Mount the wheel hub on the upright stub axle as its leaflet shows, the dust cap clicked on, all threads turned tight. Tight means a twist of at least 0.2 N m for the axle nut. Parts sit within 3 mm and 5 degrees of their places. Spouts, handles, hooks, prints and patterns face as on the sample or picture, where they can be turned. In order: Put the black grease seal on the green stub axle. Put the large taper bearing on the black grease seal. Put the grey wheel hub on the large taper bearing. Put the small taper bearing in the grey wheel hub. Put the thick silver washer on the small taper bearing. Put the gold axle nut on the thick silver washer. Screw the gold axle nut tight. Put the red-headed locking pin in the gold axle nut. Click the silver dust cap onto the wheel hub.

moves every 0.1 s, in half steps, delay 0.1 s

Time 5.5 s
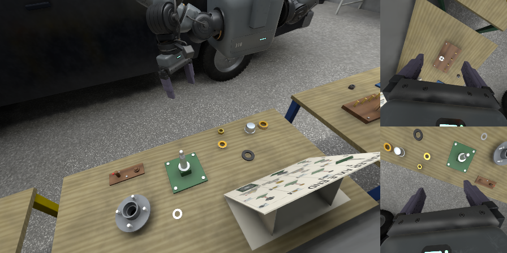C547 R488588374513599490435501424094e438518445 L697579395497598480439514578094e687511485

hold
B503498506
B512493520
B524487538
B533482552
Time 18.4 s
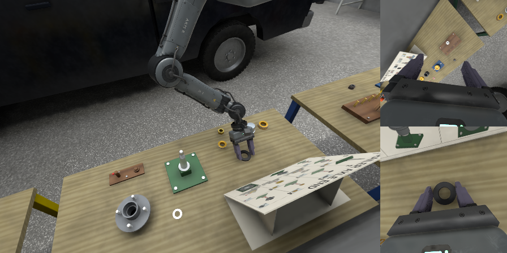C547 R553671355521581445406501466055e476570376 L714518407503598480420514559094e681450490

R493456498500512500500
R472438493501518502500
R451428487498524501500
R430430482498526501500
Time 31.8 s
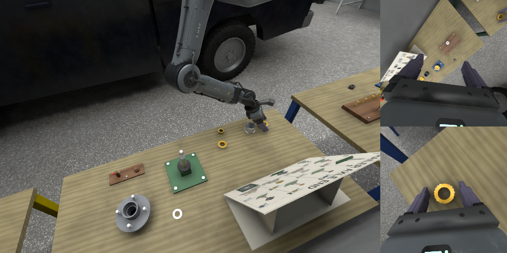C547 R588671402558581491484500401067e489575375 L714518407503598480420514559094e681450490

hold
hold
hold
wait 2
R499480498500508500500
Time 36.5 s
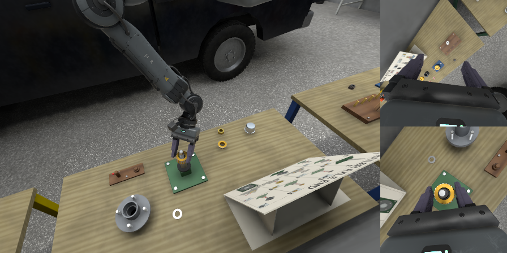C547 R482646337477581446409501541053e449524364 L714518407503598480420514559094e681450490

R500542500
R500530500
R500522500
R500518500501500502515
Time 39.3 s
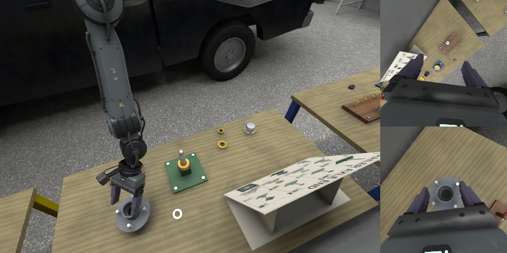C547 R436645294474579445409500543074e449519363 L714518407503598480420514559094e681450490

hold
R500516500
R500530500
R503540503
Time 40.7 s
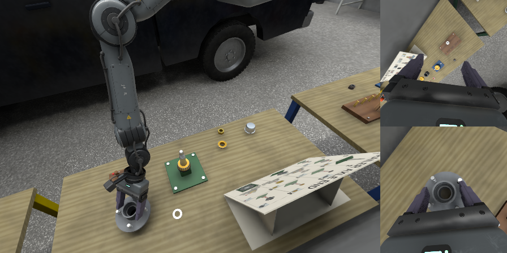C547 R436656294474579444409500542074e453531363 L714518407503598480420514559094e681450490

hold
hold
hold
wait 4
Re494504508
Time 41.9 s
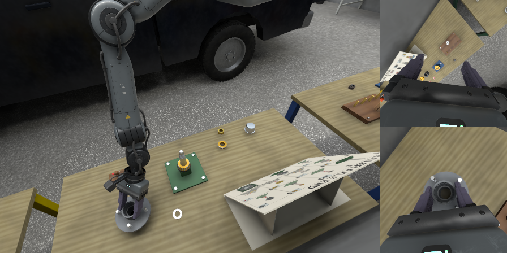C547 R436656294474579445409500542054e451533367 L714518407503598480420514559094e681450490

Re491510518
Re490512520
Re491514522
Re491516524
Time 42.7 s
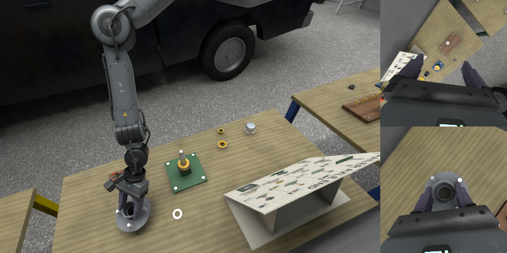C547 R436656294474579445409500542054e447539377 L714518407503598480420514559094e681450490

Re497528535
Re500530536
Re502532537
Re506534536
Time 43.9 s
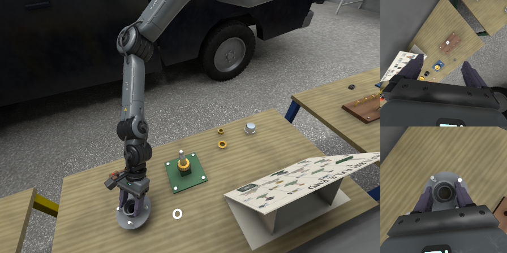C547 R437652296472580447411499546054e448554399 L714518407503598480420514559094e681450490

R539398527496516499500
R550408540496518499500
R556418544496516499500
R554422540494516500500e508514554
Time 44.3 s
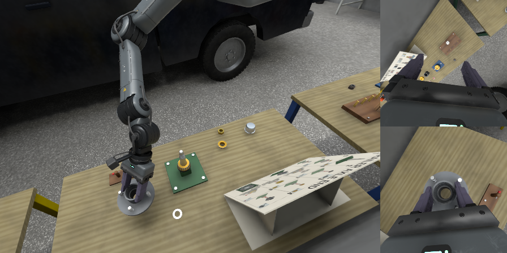C547 R446635305465580451418499557054e444551411 L714518407503598480420514559094e681450490

R554418540494516502500e519526555
R556420544496518501500e526532550
R557424548496518499500e535540547
R559432549494518500500e546546548
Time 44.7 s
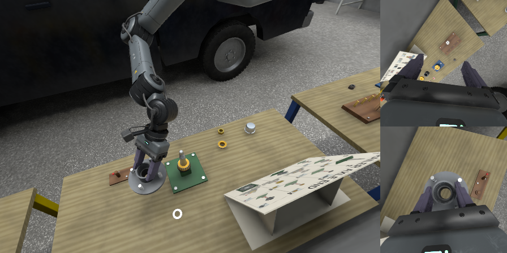C547 R457620316459580456426499567054e451559422 L714518407503598480420514559094e681450490

R565446554496518501500e545542544
R571458558496518501500e531528534
R571472558496518499500e506506523
R564484556497516499500e492496507
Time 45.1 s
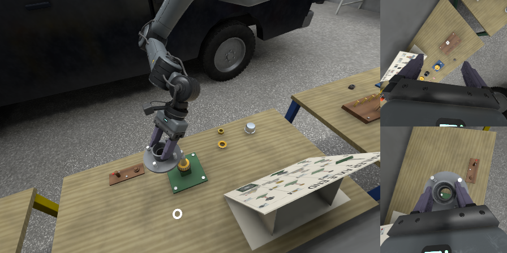C547 R472612329453579461436499577054e459566430 L714518407503598480420514559094e681450490

R550492546498512501500e485488494
R538494529496508501500e485488486
R519492512e490492491
Re496498495
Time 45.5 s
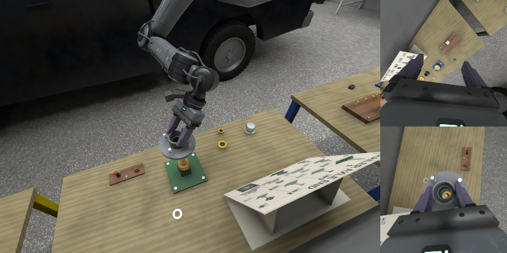C547 R481613339450579465442499582054e457564429 L714518407503598480420514559094e681450490

R502488499
hold
R504492499
R504510494498502501500
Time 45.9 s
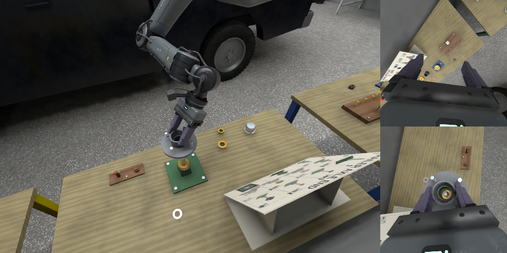C547 R481613339450579465442500582054e456563429 L714518407503598480420514559094e681450490

R502530493
R501546496
R501556497
R502560499
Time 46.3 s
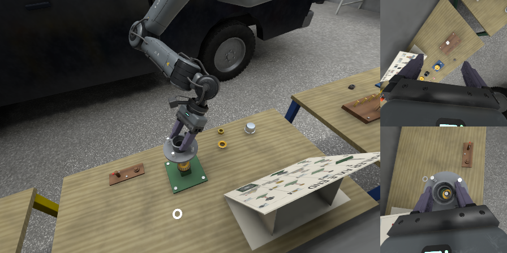C547 R482622338450579465443500582054e449557417 L714518407503598480420514559094e681450490

R502558499
R500548500
R500538500
R502528499
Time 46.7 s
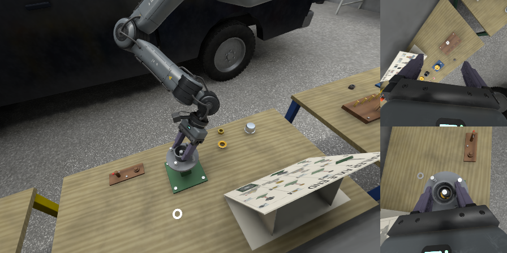C547 R482637338450579465443500582054e446552404 L714518407503598480420514559094e681450490

R502518499
R500510500
R497512499500500500516
R497506499
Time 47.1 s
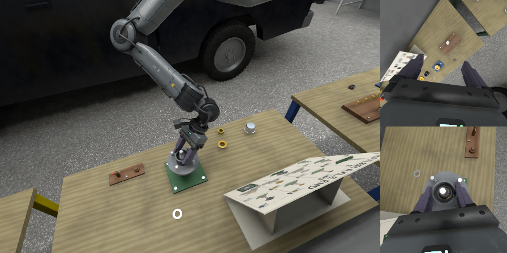C547 R481642338450579465443500582054e446551400 L714518407503598480420514559094e681450490

hold
hold
hold
hold
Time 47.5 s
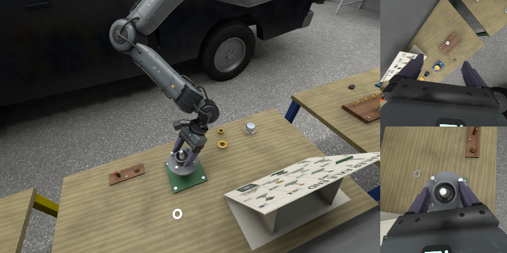C547 R481643338450579465443500582070e446551399 L714518407503598480420514559094e681450490

hold
R501500502
hold
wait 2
R511486507502494499500
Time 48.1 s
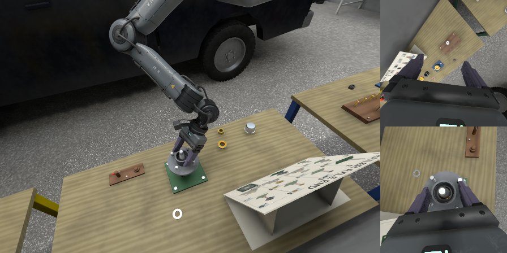C547 R481643338450579465443500582070e446551399 L714518407503598480420514559094e681450490

R525474517502488499491
R547478532503482497500
R565492541503476497500
R569512546503476497500
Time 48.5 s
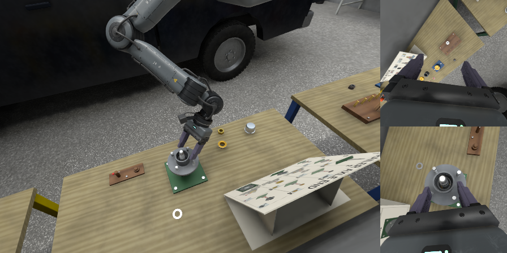C547 R491639345456581460432500574061e445547395 L714518407503598480420514559094e681450490

R566528545505478496500
R562536544505480496500
R557536542503482497500
R554534539503482497500
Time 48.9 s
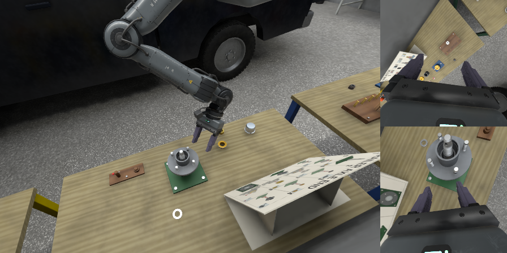C547 R505646354464582456422500562061e452547377 L714518407503598480420514559094e681450490

R554536540505480496500
R556536544506480498500
R559536547506480498500
R562538550505478496500
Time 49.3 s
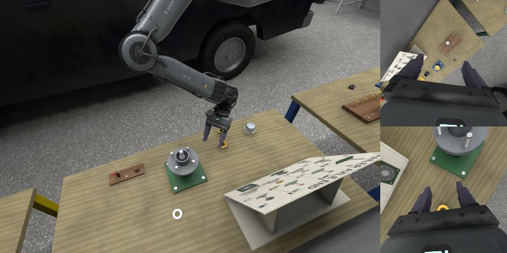C547 R517653363473584454413499550061e465552365 L714518407503598480420514559094e681450490

R557534542503480497500
R542526530502486499500
R522516522502492499500
R508506510502496499500
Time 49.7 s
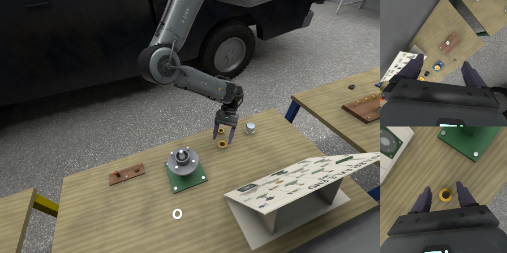C547 R527659370480585452408500540061e477557360 L714518407503598480420514559094e681450490

hold
hold
hold
hold
R500514500
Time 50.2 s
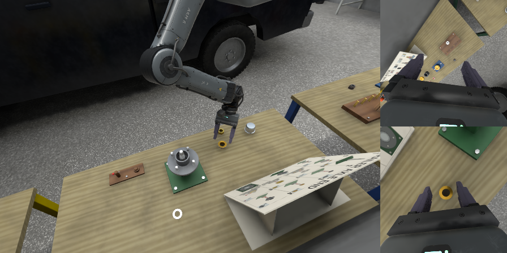C547 R527659370480586452408500539061e477557360 L714518407503598480420514559094e681450490

R499528503
R501534502
R500534500
R500530500
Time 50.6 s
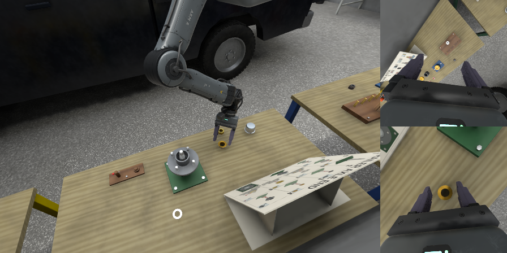C547 R527666370480585452408500539061e481560359 L714518407503598480420514559094e681450490

R501522502
R500512500
hold
hold
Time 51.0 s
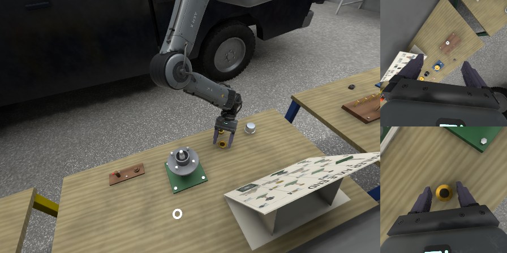C547 R527669370480586452408500539061e483561359 L714518407503598480420514559094e681450490

R500500500500500500466
hold
hold
hold
hold
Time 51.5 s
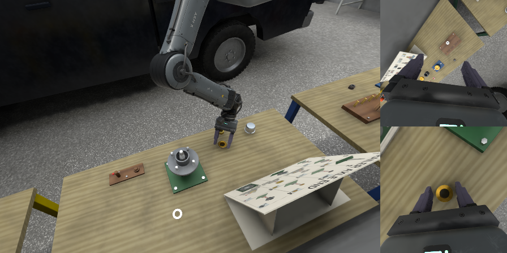C547 R527669370480586452408500539044e483561359 L714518407503598480420514559094e681450490

hold
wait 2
R500478500
R495454498
R480436486
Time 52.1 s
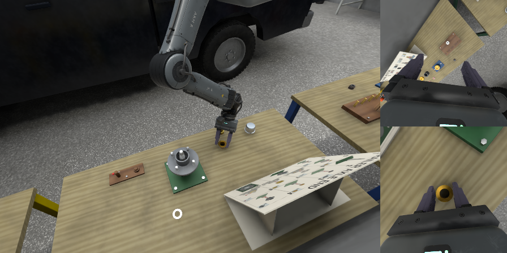C547 R527666370480586452408500539043e480559359 L714518407503598480420514559094e681450490

R466424474
R449424463
R440430455
R437434452
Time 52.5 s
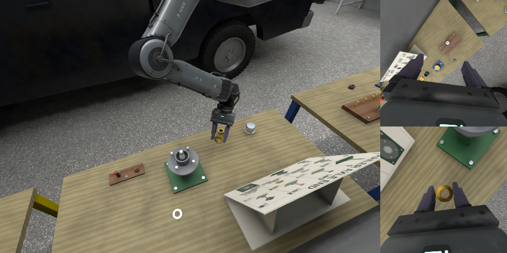C547 R518650364480586452408500539043e467543356 L714518407502598480420514559094e681450490

R436434450
R434434451
R435434453
R435436453
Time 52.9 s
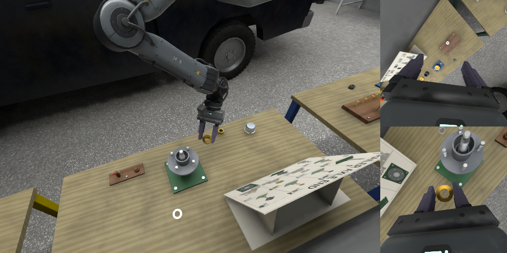C547 R502634352480586453408500539043e454522358 L714518407502598480420514559094e681450490

R436440450
R433456447500502500500
R433476447
R445498458
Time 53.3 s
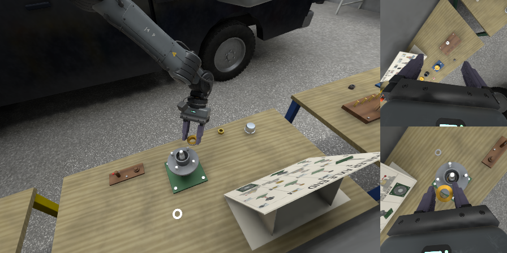C547 R489624342479586453408500540043e445504366 L714518407502598480420514559094e681450491

R460510471
R480508486
R494502496
hold
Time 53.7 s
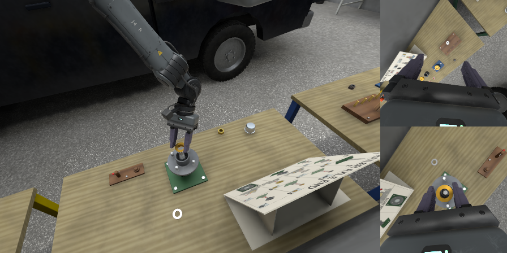C547 R482625337479586453408500540043e444502368 L714518407503598480420514559094e681450490

hold
hold
R500520500
R500540500
R501546502
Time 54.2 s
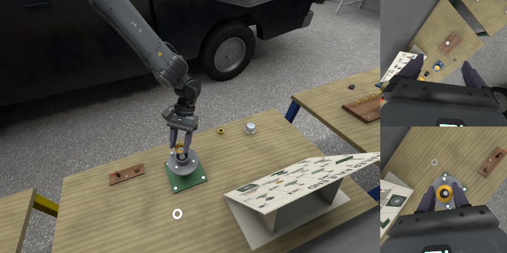C547 R482629337479586453408500540043e446506366 L714518407503598480420514559094e681450490

R501540502
R500534500
R500526500500500500514
R500514500
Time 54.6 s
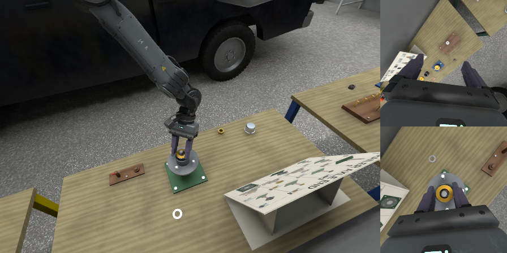C547 R482637337479586453408500540043e448512363 L714518407503598480420514559094e681450490

hold
hold
hold
hold
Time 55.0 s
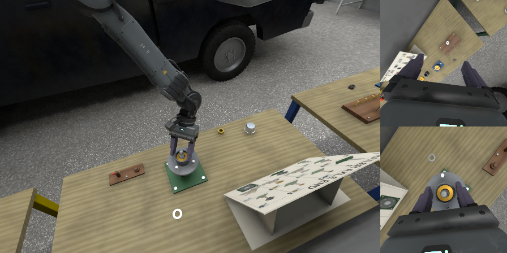C547 R482638337479586453408500540057e448512362 L714518407503598480420514559094e681450490

R500480500498504501500
R499462496498508501497
R495460474499514503500
R491472448497520503500
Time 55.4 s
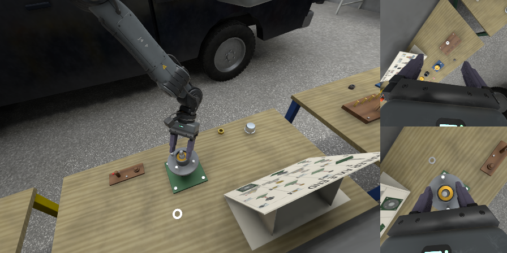C547 R481632335476585453411500546054e447509364 L714518407503598480420514559094e681450490

R487500426497524503500
R486530418497522503500
R486548418497522503500
R486558424497522503500
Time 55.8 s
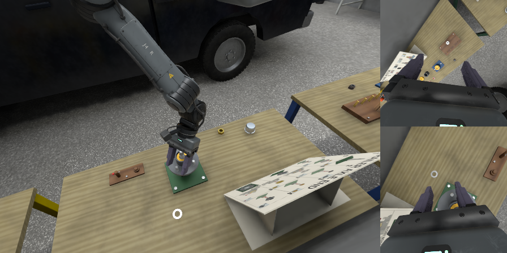C547 R478637318466583456420500560054e453517358 L714518407503598480420514559094e681450490

R488566428497522503500
R491568431497520503500
R490566436497520503500
R490560440496518501500
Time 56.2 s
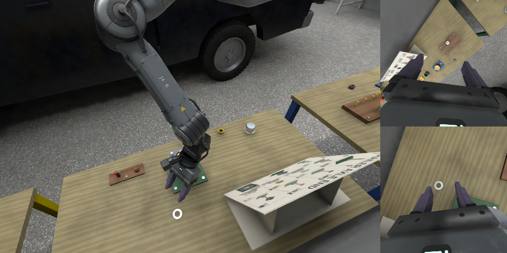C547 R476651302457581460431499572054e465531351 L714518407503598480420514559094e681450490

R492548454498514501500
R493534468498510501500
R497516484
R500504494
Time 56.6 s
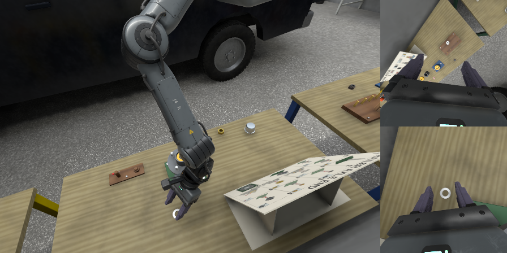C547 R475659295454581463437500578054e473539349 L714518407503598480420514559094e681450490

hold
hold
R500516500
R500532500
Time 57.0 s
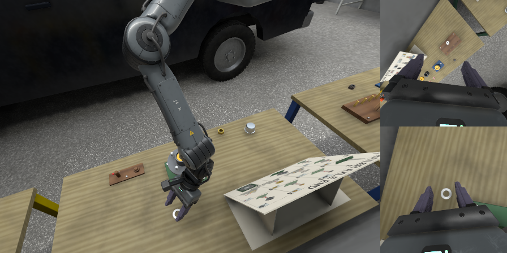C547 R474660294454580462437500578054e473540349 L714518407503598480420514559094e681450490

R501544502
R499546503
R501538502
R500526500
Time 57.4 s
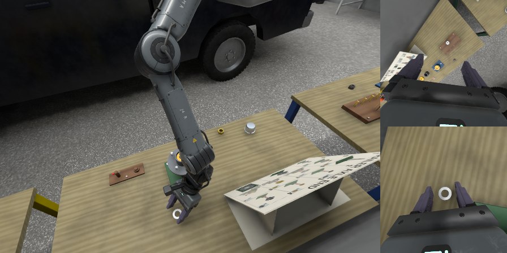C547 R475670295454580462437500578054e479547350 L714518407503598480420514559094e681450490

R500514500
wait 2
R500500500500500500466
hold
R500500500
